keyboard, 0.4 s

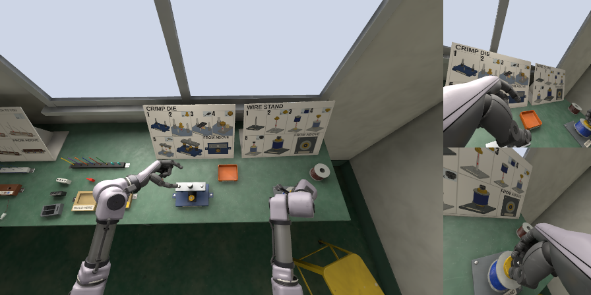R 313 757 182, -1 100 2, 73 -1 68, 18, tips 13 30 123, 22 59 124, 5 66 125, -12 43 56, -28 40 51. L -172 640 217, 82 57 -7, -9 0 -100, 37, tips 15 -11 125, 24 -81 126, 5 -44 74, -11 -40 66, -27 -38 59. Base. Head 0 62. Camera 872, 0 88 47, 100 0 0

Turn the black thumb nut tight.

R> r12 s1 z3 thumb -3 -16 4 index 0 6 1 middle 0 10 3 L> x1
